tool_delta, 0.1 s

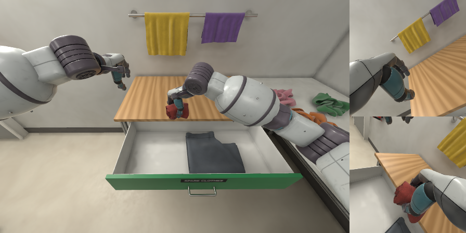R 6 412 491, 0 100 1, -51 -1 86, 29, tips 21 32 153, 29 81 154, 6 83 155. L -229 261 535, 0 91 41, 0 41 -91, 50, tips 21 -23 154, 30 -93 155, 6 -93 154. Base. Head 0 42. Camera 672, 0 67 74, 100 0 0

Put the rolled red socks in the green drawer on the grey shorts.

R487488500500500502499t500501500i500500500m500500500 L500500500500500500501t500500500i500500500m500499500
